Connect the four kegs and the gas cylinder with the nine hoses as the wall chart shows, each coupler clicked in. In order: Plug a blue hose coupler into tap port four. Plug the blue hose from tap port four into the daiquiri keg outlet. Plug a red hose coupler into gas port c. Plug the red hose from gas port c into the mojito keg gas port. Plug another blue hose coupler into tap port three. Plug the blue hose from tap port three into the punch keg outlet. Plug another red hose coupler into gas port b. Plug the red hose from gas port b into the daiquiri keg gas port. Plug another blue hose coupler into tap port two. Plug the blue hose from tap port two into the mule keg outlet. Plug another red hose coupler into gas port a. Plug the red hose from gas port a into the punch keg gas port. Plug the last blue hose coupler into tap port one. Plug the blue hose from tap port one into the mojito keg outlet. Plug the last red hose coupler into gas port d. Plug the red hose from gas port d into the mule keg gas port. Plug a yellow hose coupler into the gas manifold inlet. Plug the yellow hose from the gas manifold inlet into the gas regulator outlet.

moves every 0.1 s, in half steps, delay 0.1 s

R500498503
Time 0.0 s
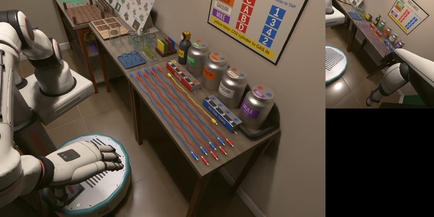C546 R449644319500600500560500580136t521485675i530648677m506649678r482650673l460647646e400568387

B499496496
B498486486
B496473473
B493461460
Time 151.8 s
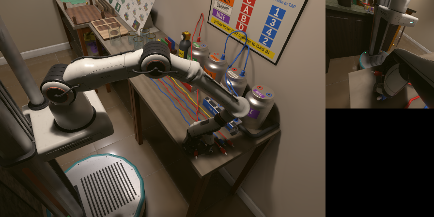C546 R545715385494594467402501519003t524548655i525583657m509561605r486557594l469556585e497598402

R497474500t501511494i502489493m500500495r500500496l501500496
R497464500t501510495i502491494r500500496l501501496
R497462500t500507498i501493498m500500495r500500496l501501496
R497474500m500500495r500500496l501501496
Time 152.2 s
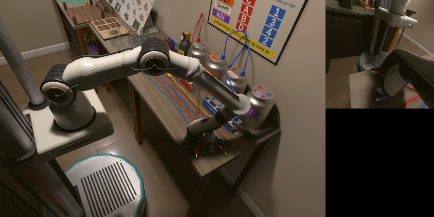C546 R545709385494594467402501519001t525549653i526582655m509561601r486557590l470556581e495593402

Rt501507498r500501496
Rm500500496r500501496l500501497
Ri501493496m500500496r500501496l500501497
Rm500500496r500501496l500501497
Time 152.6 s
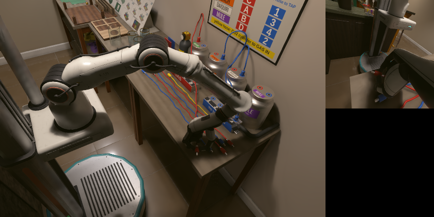C546 R545707385494594467402500519001t525549654i526582657m509562595r486558585l470558576e495593402

Rm500501496r500501496l500501497
hold
R500496500m500502498r499502498l500501498
R500474503506504495500
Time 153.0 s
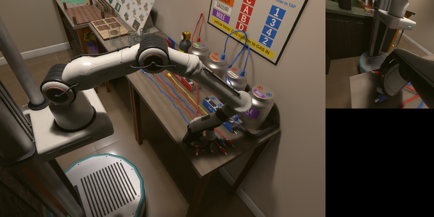C546 R545707385494594467402500519002t525549654i526582656m509563590r486558581l469559573e495593402

R501442507517510489500
R503410513526514482500t501508497i502492496m500501499r500502499
R505390519536518474500t501510496i502490495
R507384528542520469500t501512495i502488494
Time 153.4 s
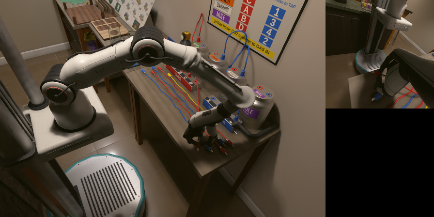C546 R546694388502598480404508527003t525549654i526582656m509564589r486561580l469559572e486575397

R509384537545520466500t501514494i502487493
R509394544542518466500t502515493i503485492
R509398547541520465500t502516492i503485491
R510406548541520465500t502517492i503483491
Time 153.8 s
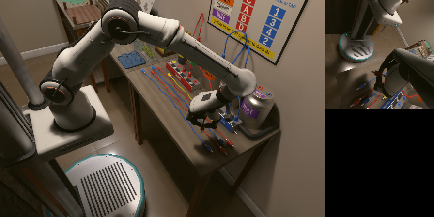C546 R550670397527596508413521544002t525550654i526581656m509564589r486561579l469559572e468556393

R510412548539520466500t502517493
R511420552536520466500
R514422556535520467500
R515430560532518469500
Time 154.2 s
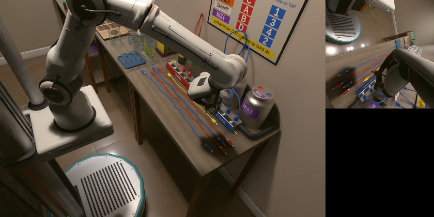C546 R554651409553581525428527564001t525550654i526581656m509564589r486561579l469559572e452546393

R514436566532518469500
R516448571530516473500
R520458576528516477500
R530470581527516479500
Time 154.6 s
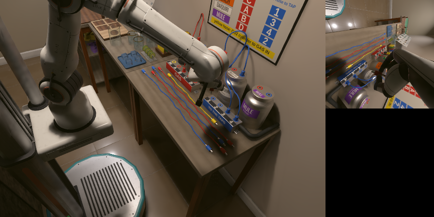C546 R559638424571563532443525578001t525550654i526581656m509564589r486561579l469559572e443541395

R536478584526516482500
R542488581523514484500
R548494582523514484500
R552498584523516487500
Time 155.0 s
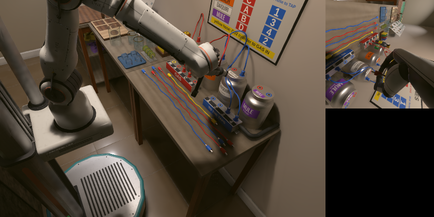C546 R569633442582548532455517588001t525550654i526581656m509564589r486561579l469559572e445542399

R555500584520518489500
R560502588518518491500
R564506590515516490500
R570506593514516492500
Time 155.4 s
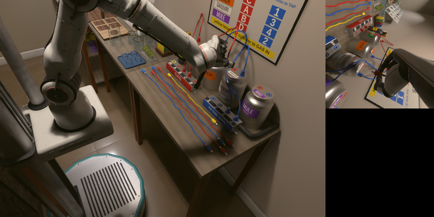C546 R583633460588539527468507595001t525550654i526581656m509564589r486561579l469559572e454546405

R576508598515516493500
R567508590512514493500
R556508576511510494500
R532502546508506494500
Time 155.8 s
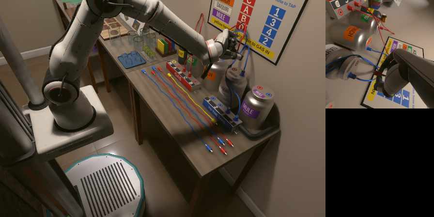C546 R599635479592534519480499598001t525550654i526581656m509564589r486561579l469559572e465554414

R511500520
hold
Rt502514494i503485492
R500498500t502510497i502489495m500500499r499501499
